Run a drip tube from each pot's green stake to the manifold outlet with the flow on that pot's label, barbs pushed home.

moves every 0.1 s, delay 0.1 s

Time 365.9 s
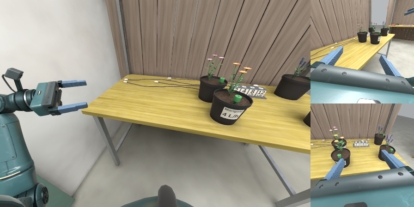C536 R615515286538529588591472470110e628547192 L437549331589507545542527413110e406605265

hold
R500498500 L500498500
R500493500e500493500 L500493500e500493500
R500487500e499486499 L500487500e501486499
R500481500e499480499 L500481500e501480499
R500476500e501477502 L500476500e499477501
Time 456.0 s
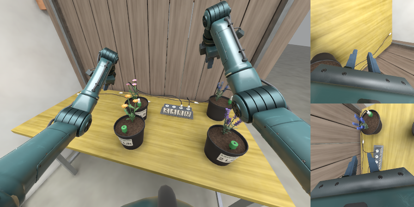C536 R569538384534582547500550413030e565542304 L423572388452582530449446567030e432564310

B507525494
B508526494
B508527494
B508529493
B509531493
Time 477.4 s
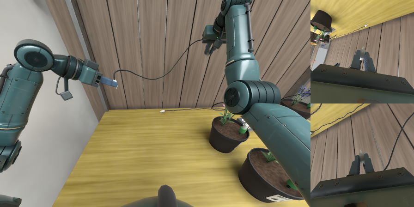C536 R568526394510575566401500516014e559537304 L459548347556560557428500570014e390571284

hold
hold
B499498501
B498495502
B497492503
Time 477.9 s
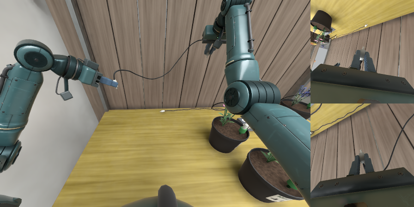C536 R568526394510575566401500516014e559537303 L459548347556560557428500570014e391571283

B496490503
B495488504
B495486505
B494483506
B493481507
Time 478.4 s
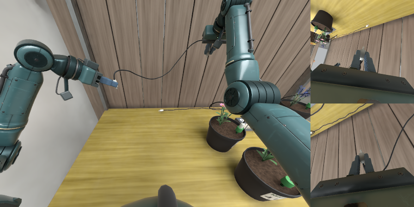C536 R568526394510575566401500516014e560537303 L459548347556560557428500570014e391571283

B492479508
B491477509
B490475509
B489473509
B489471510
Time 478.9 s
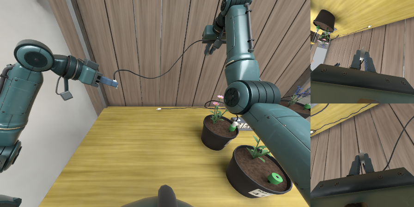C536 R568526394510575566401500516014e560537303 L459548347556560557428500570014e391571282

B489469511
B488468512
B487467512
B486465513
B486463513
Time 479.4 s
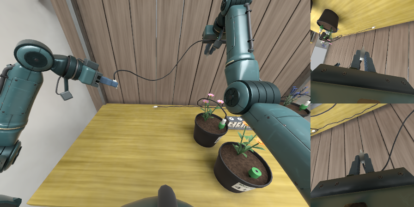C536 R568526394510575566401500516014e560537303 L459548347556560557428500570014e392571282

B486462514
B486462514
B485461514
B485460514
B485460515
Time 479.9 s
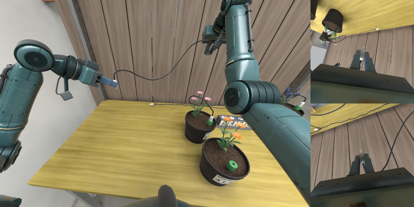C536 R568526394510575566401500516014e561537303 L459548347556560557428500570014e392571282

B485460515
B484459515
B484459515
B485459515
B485459515
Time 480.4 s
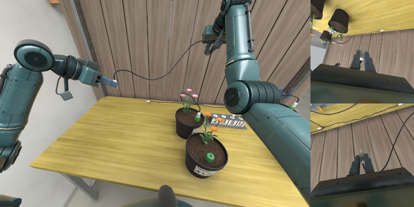C536 R568526394510575566401500516014e560537303 L459548347556560557428500570014e392571282

B485460514
B485461514
B485461514
B485461514
B486463513
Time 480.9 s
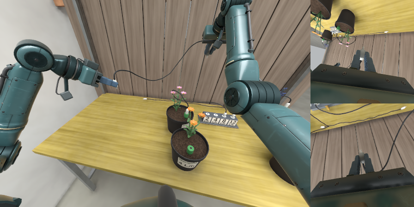C536 R568526394510575566401500516014e561537303 L459548347556560557428500570014e392571282

B487464513
B487465513
B487466512
B488468512
B488470511
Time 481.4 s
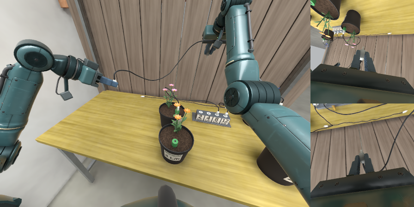C536 R568526394510575566401500516014e560537303 L459548347556560557428500570014e391571282

B489472510
B490473510
B491475509
B491477508
B492480507
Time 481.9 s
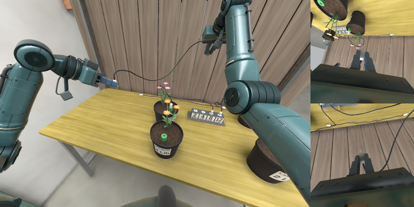C536 R568526394510575566401500516014e560537303 L459548347556560557428500570014e391571283

B493482507
B494484506
B494486505
B495488504
B496491503
